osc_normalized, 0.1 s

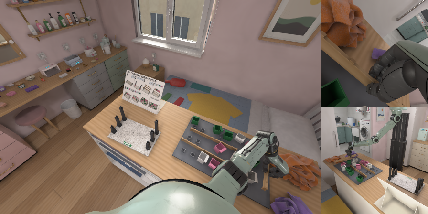R 550 -485 93, -21 2 -98, -22 -97 3, 2, tips 20 45 148, 30 67 150, 8 66 149, -13 50 68. Base. Camera 105 28 904, 64 24 -73, 35 -94 0

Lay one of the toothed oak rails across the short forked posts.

[-0.024, 0.030, 0.082, 0.000, 0.000, 0.000, 1.00, 0.000, 0.000, 0.000, 0.000, 0.000, 0.000, 0.000, 0.000, 0.000, -0.006, 0.012, -0.004, 0.000, 0.000, 0.000]
